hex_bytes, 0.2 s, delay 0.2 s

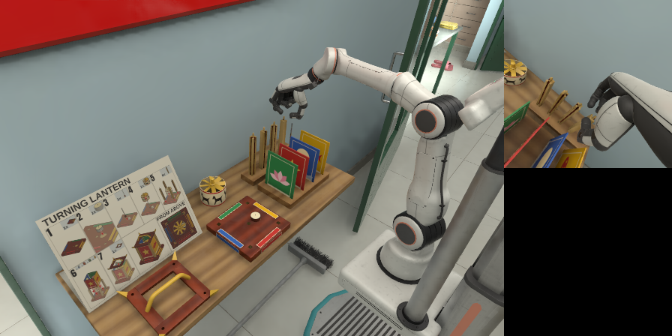R 153 683 1230, -5 100 3, -83 -6 55, 14, tips 24 41 154, 25 92 157, 9 62 105, -14 57 94, -30 56 84. Base. Camera 948, 2 61 79, 100 -3 0

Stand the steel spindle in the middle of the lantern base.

6708578917F17F87FAE6C800800800800800800800800800800800800800800800800800800
